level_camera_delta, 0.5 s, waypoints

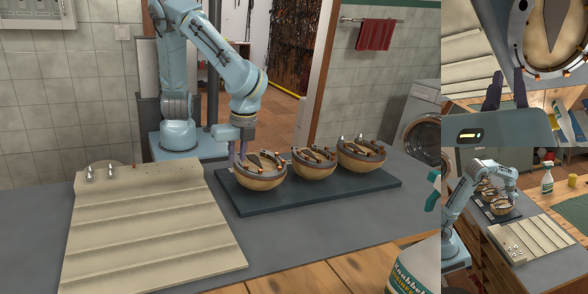R 64 349 674, 0 100 0, 95 0 32, 20. Base. Camera 486, 1 44 90, 100 -3 0

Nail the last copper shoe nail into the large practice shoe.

R310527555 B500500500
